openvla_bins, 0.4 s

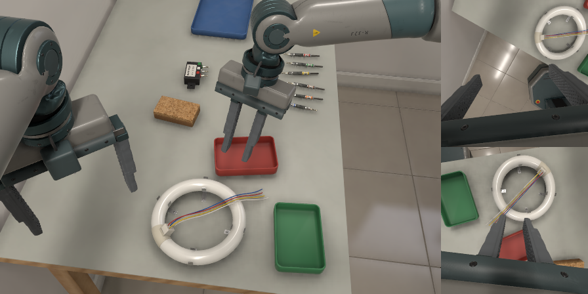R 32 5 801, -20 75 63, -89 -41 21, 33. L -193 77 577, -1 62 79, 87 -39 31, 128. Camera 818, 1 -62 -79

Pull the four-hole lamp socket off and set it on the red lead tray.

75 180 127 112 157 173 66 128 128 128 128 128 128 255
